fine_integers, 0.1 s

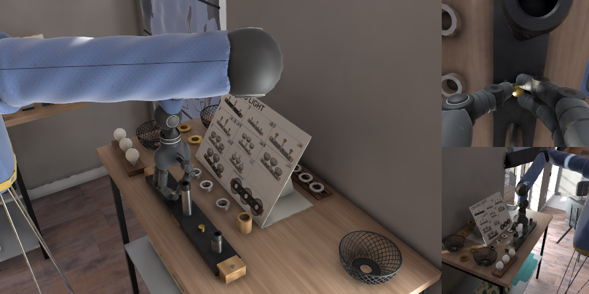R 566 -141 48, 1 0 -100, -100 -1 -1, 4, tips 0 -14 176, 15 10 178, -15 15 177. Base. Camera 179 -1085 877, 42 72 -55, 86 -51 -2
56578,-14090,4815,-22221,22100,-17,431,0,-1423,17613,1517,1039,17782,-1517,1477,17745,0,0,0

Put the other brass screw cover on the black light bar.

56553,-14098,4819,-22226,22104,-9,0,0,-1122,17513,1517,840,17782,-1517,1077,17645,2,2,-1
